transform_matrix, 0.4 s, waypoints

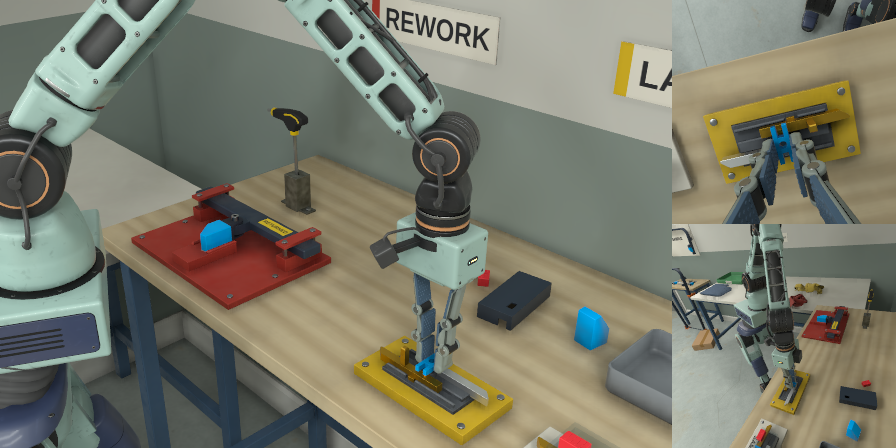R 497 -182 63, 0 0 -100, -46 89 0, 17. Base. Camera 152 -938 667, 24 86 -45, 96 -28 -1
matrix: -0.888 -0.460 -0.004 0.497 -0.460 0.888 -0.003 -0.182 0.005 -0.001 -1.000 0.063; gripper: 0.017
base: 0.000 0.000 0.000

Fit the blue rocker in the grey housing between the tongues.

matrix: -0.888 -0.459 -0.003 0.497 -0.459 0.888 -0.004 -0.182 0.004 -0.002 -1.000 0.055; gripper: 0.000
